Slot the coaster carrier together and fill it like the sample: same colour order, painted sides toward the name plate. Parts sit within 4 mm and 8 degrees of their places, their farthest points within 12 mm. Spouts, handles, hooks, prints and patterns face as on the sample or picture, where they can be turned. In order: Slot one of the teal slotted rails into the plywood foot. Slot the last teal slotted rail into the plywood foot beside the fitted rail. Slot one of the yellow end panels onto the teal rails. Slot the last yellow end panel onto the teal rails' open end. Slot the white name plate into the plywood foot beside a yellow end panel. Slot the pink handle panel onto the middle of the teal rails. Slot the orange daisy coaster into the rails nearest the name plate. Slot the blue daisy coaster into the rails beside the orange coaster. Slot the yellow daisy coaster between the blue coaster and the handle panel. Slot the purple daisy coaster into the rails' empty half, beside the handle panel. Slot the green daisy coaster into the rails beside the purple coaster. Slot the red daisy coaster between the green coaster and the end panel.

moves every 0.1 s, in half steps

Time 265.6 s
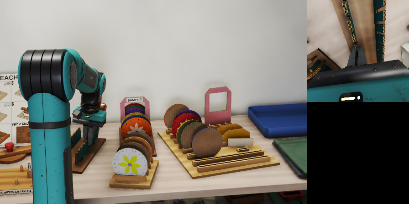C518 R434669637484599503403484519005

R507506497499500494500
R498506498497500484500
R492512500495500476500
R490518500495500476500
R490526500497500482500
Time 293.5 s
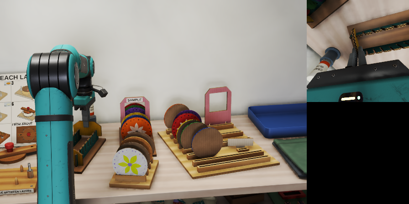C518 R430663666500600500480500402005

R498522498
R496526499
R496532499
R496536499
R498534498
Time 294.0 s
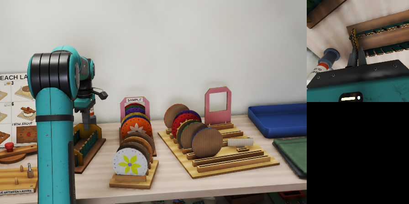C518 R430666666500600500480500402005

R498518498
R500514498
R500514498
hold
hold
R498506498
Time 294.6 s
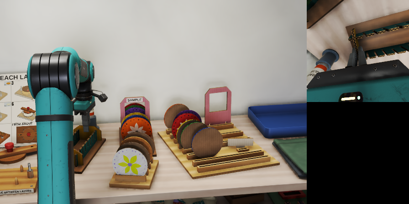C518 R429667666500600500480500402005

R498500498500500500510
R498498498500500500509
R500490498
R501472496
R502456498
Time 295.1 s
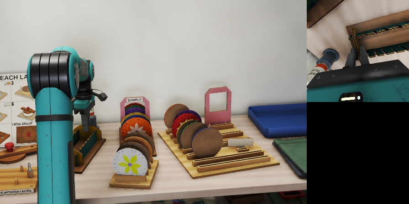C518 R429667666500600500480500402014

R502434498
R505422497
R521418494
R541418490
R562414485
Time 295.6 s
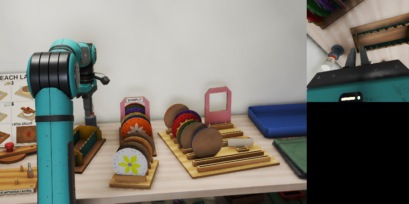C518 R434649665500600500481500402014

R576406483500498500508
R582400482
R586400481
R592418478
R602440479
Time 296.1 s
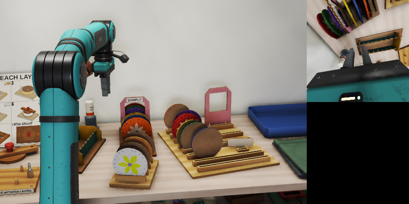C518 R453629661500600501482501402022

R616470476498498500500
R623490473
R629502472
R629506471500498498500
R629508471
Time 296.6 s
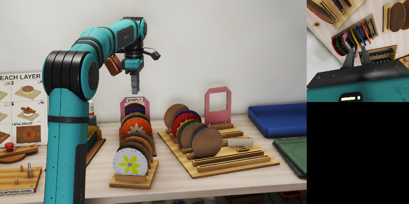C518 R482627655499600500483500401022

R627510471
R627516472
R625524473500498498500
R623532473
R621536474
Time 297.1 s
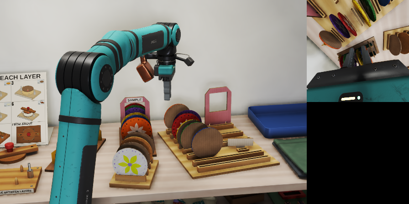C518 R511633649499600500484500401022

R621540472
R621542474500498498500
R621540472
R619540473
R617544474500498500500
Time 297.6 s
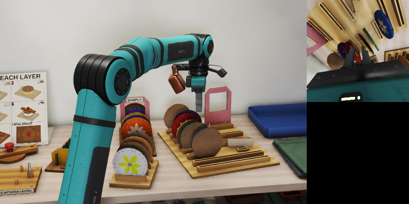C518 R538643644500600499485499401022

R615550475
R614558475
R611564474
R608566477500498498500
R602564477
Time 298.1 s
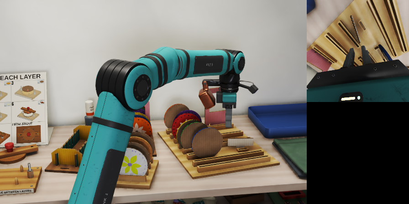C518 R564657639499600499487499401022

R582554480
R558538484
R531518492
hold
hold
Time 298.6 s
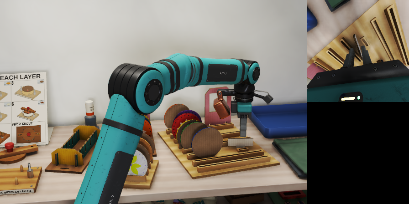C518 R575664637500600499487499401022

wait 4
R496496499
hold
hold
hold
R498498498500498500500
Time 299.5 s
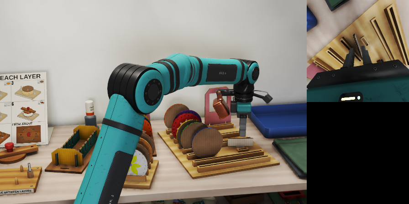C518 R574664637500600499487499401022

hold
R496500499500496500500
R494500497502494500500
R494502497502494500500
R494502497500494500500
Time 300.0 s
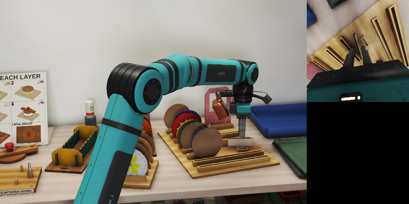C518 R573665637500600500491500400022

R494502499500494500500
R494504501500494500500
R494512498502494500500
R496522498
R498524498
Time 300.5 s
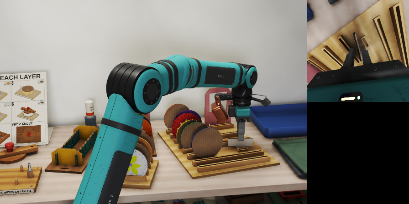C518 R573668637500600500495500400022

R498520498
hold
R498502498500500500478
hold
hold
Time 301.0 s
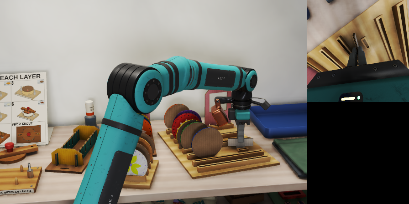C518 R573670637500600500495500400005

hold
R498494498
R498478498
R496456498
R486428495500508498500
R470408492500518500500
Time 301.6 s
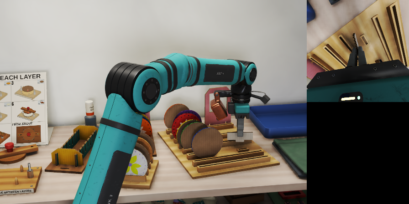C518 R571662637500600500492500400005

R447392487500532500500
R428392483500542500500
R410402481500552500500
R397418478500560500500
R383442476500570500500
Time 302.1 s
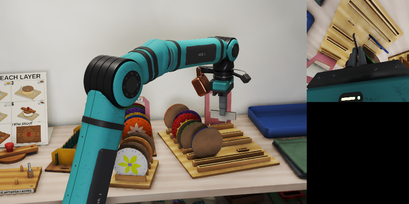C518 R553641633500600500456500410005

R373460472500576500500
R366476470500582500500
R363484470501582502500
R362488469501584501500
R363488470502582501500
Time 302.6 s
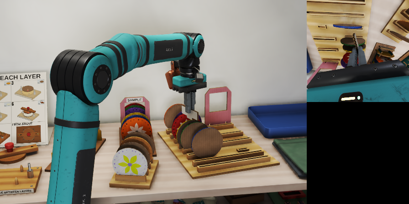C518 R523637627500600500411500454005

R363486471500584500500
R362488471500584500500
R363490471502584501500
R363490470502582500500
R362492470502582502500
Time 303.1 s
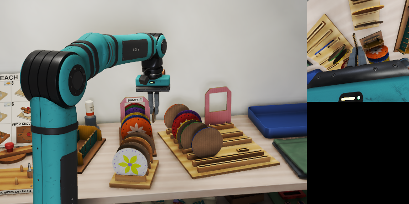C518 R492635620501600500402501517005

R362492471500584502500
R361494470500584502500
R362494470500584500500
R363496471500582500500
R364500471501582502500
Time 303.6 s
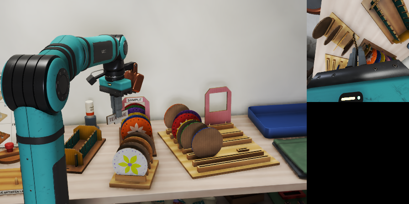C518 R461634614501600500432501574005

R368514472500580503500
R372532471500578503500
R377550474499576502500
R379560475499574502500
R384568475499572502500
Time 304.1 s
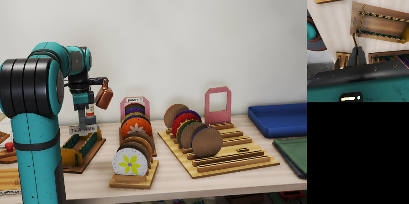C518 R433644608500600499486501599005

R390568478500566502500
R413560483500552502500
R440548487500536502500
R469530493500520502500
R487512496
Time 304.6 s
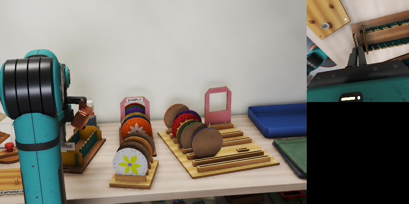C518 R418655605500600499518501598005

hold
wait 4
R502500500
hold
hold
hold
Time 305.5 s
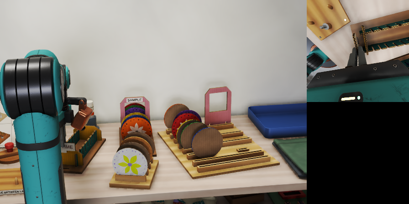C518 R418656605499600499519501598005

R502550498512502498500
R502596498524502496500
R501598496527500495500
R499556494524500495500
R498520490516500497500
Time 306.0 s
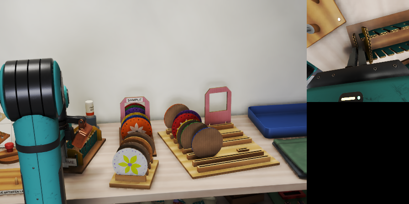C518 R418670605502599513519487597005

R497506486
R498506490496500501500
R500506498486500503500
R501512504476500505500
R503520505474500505500
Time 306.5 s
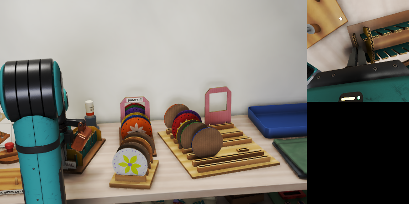C518 R418672604502600509519490598005

R503524506480500504500
R503528504488500502500
R502528502
hold
hold
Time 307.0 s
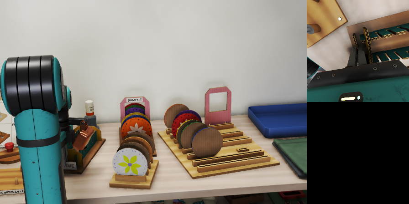C518 R418673605500600500519500598005

R502514500
R502502498500500500510
R502498498500500500509
R499490496
R499470496
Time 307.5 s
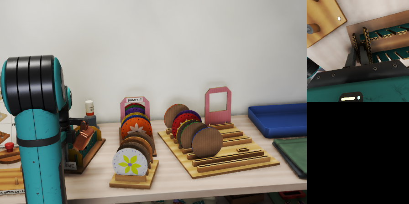C518 R418673605500600500519500598014

R500452498
R502422498
R504404499
R518408509500498500500
R539430521500496500500
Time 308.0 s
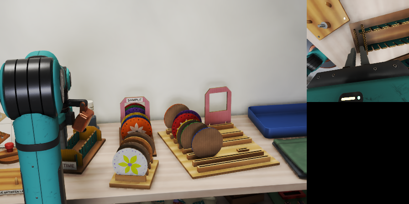C518 R420656605500600500519500598014

R569450540500494500500
R593458552500492500508
R606462561500490498500
R612462563500490498500
R612464563500490498500
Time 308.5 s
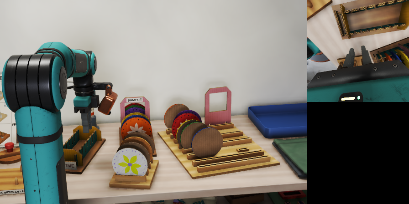C518 R441647618500600500512500599022

R613462562500490500500
R612462564500488500500
R613462563500488498500
R613462563502490498500
R612462562502490498500
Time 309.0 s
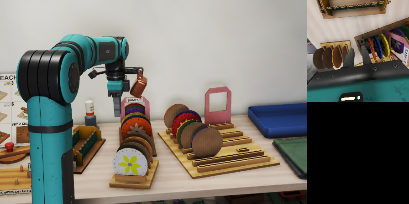C518 R466638633499600500503500600022

R611462562502490500500
R610462563500490498500
R611464563500490498500
R610464563500490498500
R611470562500488500500
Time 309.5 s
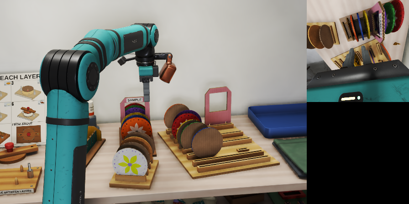C518 R491630647500600500495500600022

R612476564500488500500
R612484565500490498500
R613490565500490498500
R612492565500490498500
R614494565502488500500
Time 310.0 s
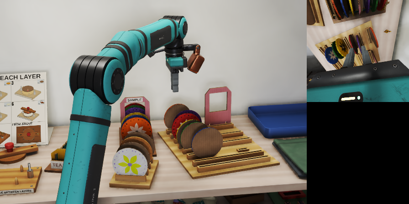C518 R517628663500600499486501599022

R613494565502488500500
R614494565500490500500
R613494565500490498500
R612496565500490498500
R608502562500490498500
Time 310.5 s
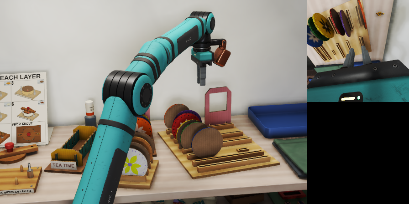C518 R541627676500600500479500598022

R602510559500490500500
R583516548500492500500
R560518533500494500500
R531510516
R511504505
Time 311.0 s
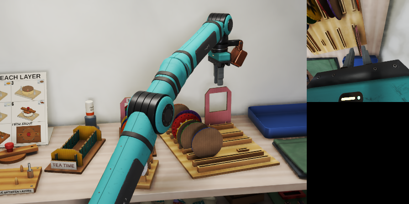C518 R559630686500600499473501596022

hold
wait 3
R494496498
hold
R495494496
hold
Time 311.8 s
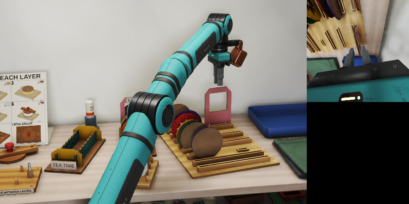C518 R559631687500600499473501596022

hold
hold
R497516497
R497534497
R497542497502498501500
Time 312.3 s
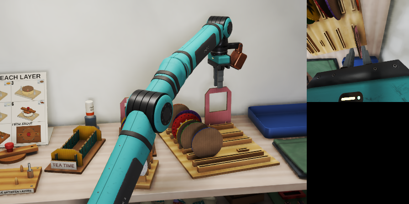C518 R559634687500600499473501596022

R499536498
R499520498
hold
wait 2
R499498498501500498478
hold
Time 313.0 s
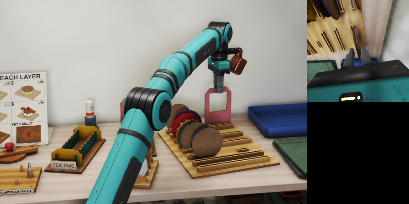C518 R559638687500600500472500596022

hold
hold
hold
hold
hold
hold
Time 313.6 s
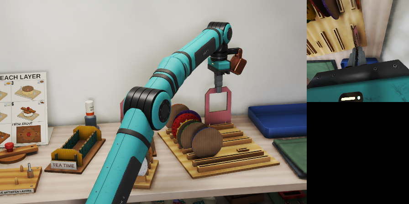C518 R559639687500600500472500596005

R497486497
R497470497
R487448494500502500500
R472430490500504500500
R450414480500506500500
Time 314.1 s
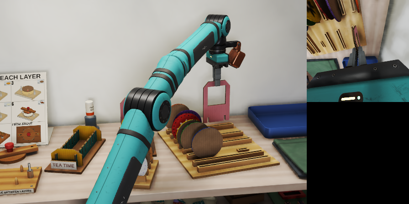C518 R556630686500600500474500597005

R429404470500506500500
R416402466500508500500
R410402465500508500500
R406408465500510500500
R404412462500510502500
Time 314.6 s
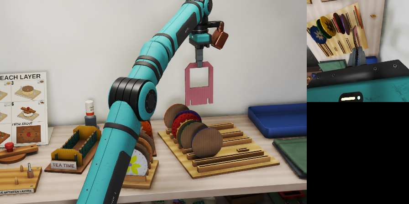C518 R537609679500600500480500598005

R398416460500510502500
R394422459500510500500
R391428459500510500500
R389432458500510500500
R387444456500512500500
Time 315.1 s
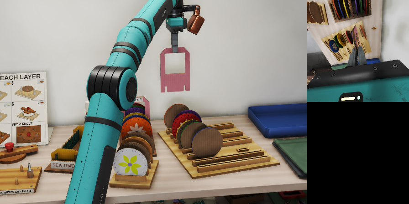C518 R513592670500600500488500599005

R383462455500512500500
R376478453500512500500
R376490451500512500500
R373494452500512502500
R372496452500512502500
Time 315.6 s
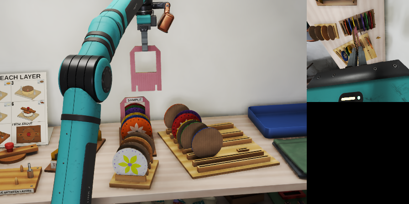C518 R486589660500600500498500600005

R373498453502512500500
R374504453502512500500
R379518453500512500500
R385538455500512502500
R390556457500512502500
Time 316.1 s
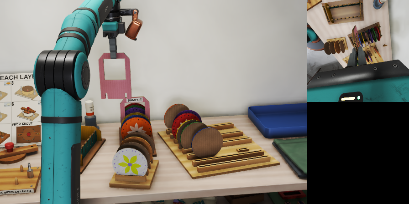C518 R459594650500600500508500600005

R395566459500510502500
R398572461500510500500
R404580464500510500500
R407584465500510500500
R413588466500508502500
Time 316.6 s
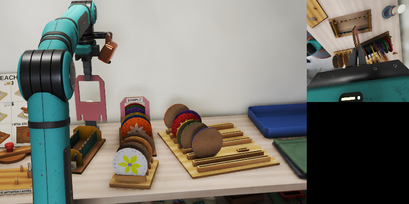C518 R436612642500600500516500599005

R422578469500506502500
R439562476500506500500
R463538484500504500500
R482518491
hold
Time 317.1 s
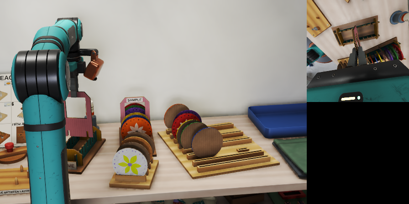C518 R426623638500600500519500598005

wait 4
R502498498
hold
hold
hold
R502504498
R500510498
R500518498
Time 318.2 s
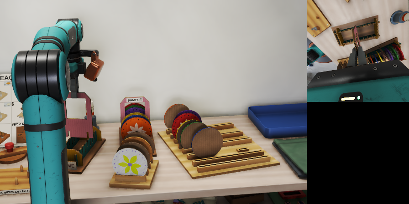C518 R426624638500600500519500598005

R498524498500502500500
R500526498
R500524500
R500516498
R500512498
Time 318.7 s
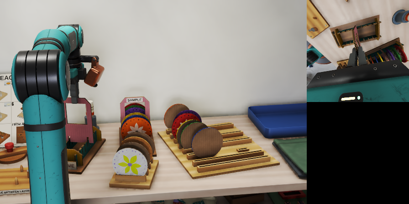C518 R426629638500600500520500598005

R496514499
R492514500
R490516502
R490516502
R492514500
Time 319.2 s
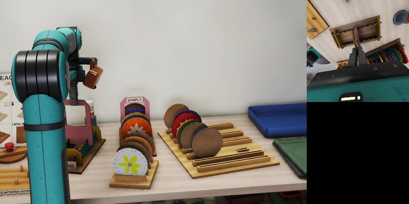C518 R425631638501600499520500598005

hold
hold
hold
R498504498
R494506499
R492510500
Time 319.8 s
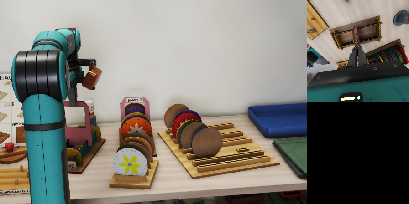C518 R424632638502600500520500598005

R488512500
R488514500
R494514499
R502512498
R505510497
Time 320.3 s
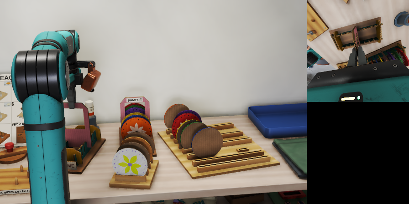C518 R423634639501600500520500598005

R509512496
R511514496500500500500
R513514495
R507516496
R504514497
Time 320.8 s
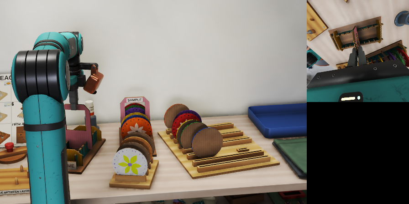C518 R425635638499600500520500598005

R500516498
R496518499
R496518499
R498520498
R500520498
